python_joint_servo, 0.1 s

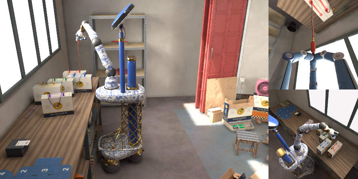R joints -5 21 -80 61 35 75 -78, 438 -390 574, 46 -46 -76, 88 34 33, 0, tips 0 -8 133, 7 6 133, -6 4 132. Torso joints 572. Base. Camera -34 2440 1039, -6 -93 -36, -100 7 -1
arm.servo_j([-0.088, 0.359, -1.388, 1.064, 0.616, 1.305, -1.361])
arm.gripper.move(0.000)
arm.move_thumb(0.000, -0.008, 0.133)
arm.move_index(0.007, 0.006, 0.133)
arm.move_middle(-0.006, 0.004, 0.132)
torso.move(0.572)
base.move(0.000, 0.000, 0.000)

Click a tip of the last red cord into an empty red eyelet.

arm.move_thumb(0.000, -0.005, 0.131)
arm.move_index(0.003, 0.002, 0.130)
arm.move_middle(-0.005, 0.003, 0.130)
